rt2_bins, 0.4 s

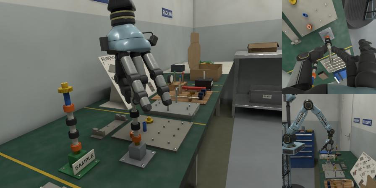R 543 201 946, -8 1 -100, -98 16 8, 9, tips 0 -16 175, 30 100 175, 0 16 177, -30 105 172. Camera 184 495 1079, 72 -64 -27, -68 -73 -7

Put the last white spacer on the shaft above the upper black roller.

0 128 128 120 128 128 128 255 128 128 128 128 128 128 128 128 128 128 128 128
